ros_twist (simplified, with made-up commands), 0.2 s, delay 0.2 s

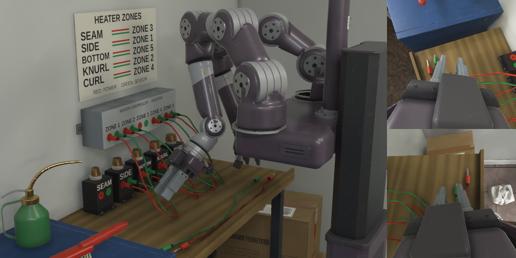R 299 -278 83, 17 -69 -71, -97 -24 0, 28. L 311 243 138, 31 63 -71, 89 -45 -1, 28. Base. Camera -485 1351 680, 52 -82 -26, -85 -53 -1

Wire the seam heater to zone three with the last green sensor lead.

right_twist: {linear: {x: -0.004, y: -0.019, z: -0.057}, angular: {x: -0.01, y: 0.00, z: -0.26}}
right_gripper: {position: 0.028}
left_twist: {linear: {x: -0.051, y: 0.059, z: -0.154}, angular: {x: 0.01, y: -0.01, z: 0.40}}
left_gripper: {position: 0.028}
cmd_vel: {linear: {x: 0.000, y: 0.000}, angular: {z: 0.00}}
